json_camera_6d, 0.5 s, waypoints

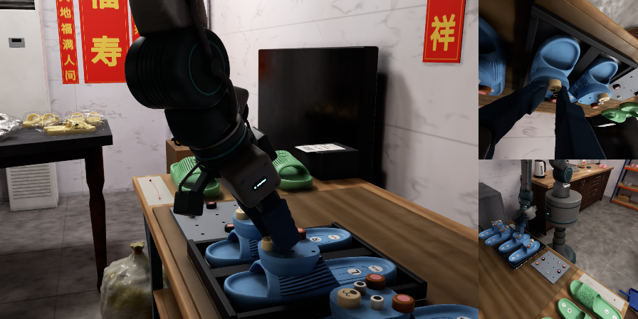R 43 88 599, 41 70 59, -48 -38 79, 20. Camera 322, 0 -98 -22
{"arm": {"position": [0.043, 0.088, 0.599], "rotation": [-0.777, 0.605, -0.176, -0.479, -0.385, 0.789], "gripper": 0.020}}

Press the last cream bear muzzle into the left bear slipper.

{"arm": {"position": [0.043, 0.103, 0.603], "rotation": [-0.777, 0.604, -0.177, -0.479, -0.385, 0.789], "gripper": 0.016}}
